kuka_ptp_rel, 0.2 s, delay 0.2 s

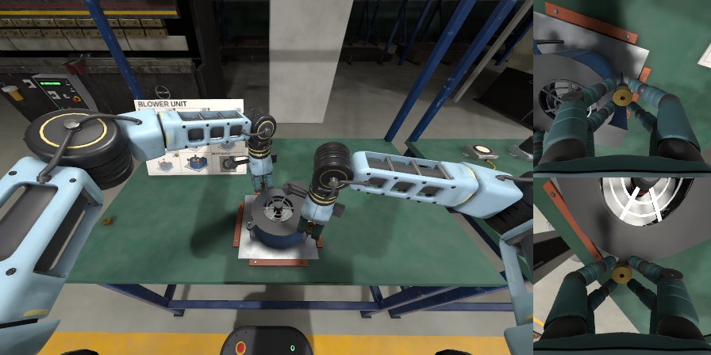R joints 86 45 -87 124 -92 92 -74, 375 -120 110, 0 0 -100, 89 -46 0, 15, tips 19 -15 131, 19 16 131, -19 15 131, -19 -15 131. L joints 103 10 -110 72 -72 77 74, 524 18 111, 0 0 -100, 96 27 0, 14, tips 18 15 131, 19 -15 131, -19 -15 131, -19 15 131. Torso joints 698. Base. Head 0 46. Camera 135 -1 549, 69 0 -72, 0 -100 0

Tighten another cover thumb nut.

R: PTP_REL {A1 -0.14, A2 0.45, A3 0.11, A4 0.09, A5 0.14, A6 -0.36, A7 -26.04}
R: GRIP(8.7)
R: SET_thumb({thumb_x -0.4, thumb_y 6.1, thumb_z 0.7})
R: SET_index({index_x 0.0, index_y -4.9, index_z 0.6})
R: SET_middle({middle_x 0.0, middle_y -5.0, middle_z 0.0})
R: SET_ring({ring_x 0.0, ring_y 5.1, ring_z 0.0})
L: PTP_REL {A1 1.77, A2 -1.02, A3 -2.88, A4 -0.11, A5 2.78, A6 -1.72, A7 24.26}
L: GRIP(9.1)
L: SET_thumb({thumb_x 0.0, thumb_y -5.2, thumb_z -0.1})
L: SET_index({index_x 0.0, index_y 5.4, index_z 0.2})
L: SET_middle({middle_x 0.0, middle_y 4.9, middle_z -0.1})
L: SET_ring({ring_x 0.0, ring_y -4.0, ring_z 0.1})
SET_torso({t1 0.9})
